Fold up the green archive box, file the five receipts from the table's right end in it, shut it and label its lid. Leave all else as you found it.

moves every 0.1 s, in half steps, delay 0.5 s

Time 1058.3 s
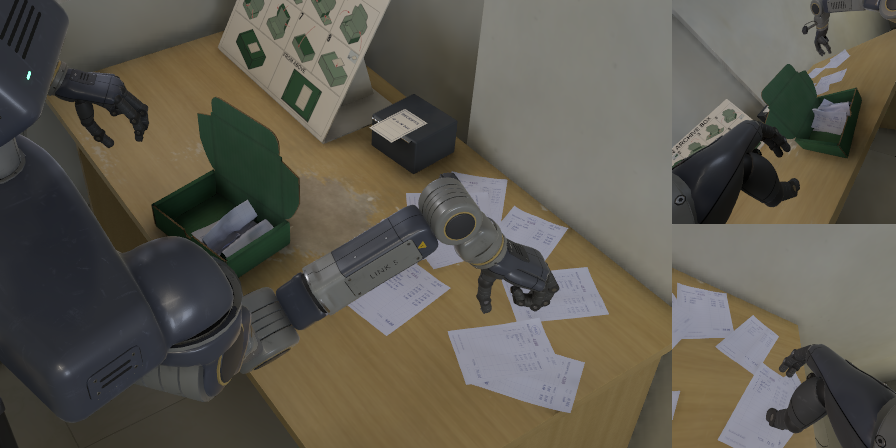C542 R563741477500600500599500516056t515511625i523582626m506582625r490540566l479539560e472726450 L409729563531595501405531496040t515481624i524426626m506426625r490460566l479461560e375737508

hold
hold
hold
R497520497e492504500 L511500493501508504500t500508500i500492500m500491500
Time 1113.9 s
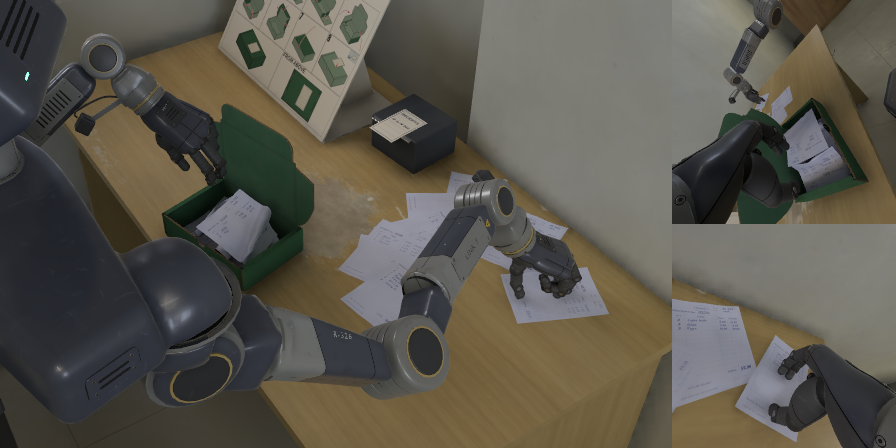C542 R580759501501600500599499513044t514518624i524576626m507577625r490541566l479539560e518711426 L448732539520595523421502561048t515484624i523422625m506422625r490460566l478461560e360723521

Rt501507499i500494499m500495499r500500497 L498534500
Rt501505499i500494499m500495499l500500498 L500534498
Rt500504500r500500497l500500498 L500534500e495510487
R498502499t500504499i500496500m500497500l500500498 L498534500e495508487
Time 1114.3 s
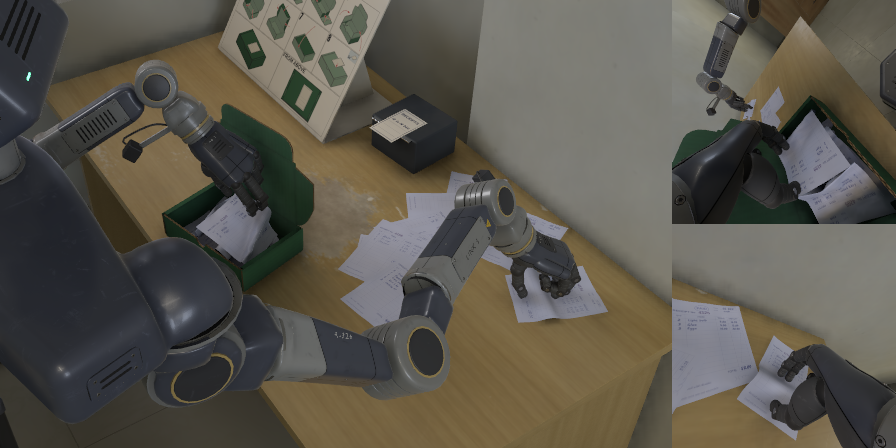C542 R580760501501600500599499513025t515530622i523570624m506570624r490540563l479539557e518711426 L461745536520595525425499566048t515485624i523422625m506422625r490460566l478461560e367726521

Rt500504499i499497500m500497500r500501497l500501498 L498536500e496510484
Ri499497500m500497500r500501497l500501498 L500530498
Rt500503500i500497500m500497500l500501498 L500518498i501499500
Ri500497500r499501498 L498510499
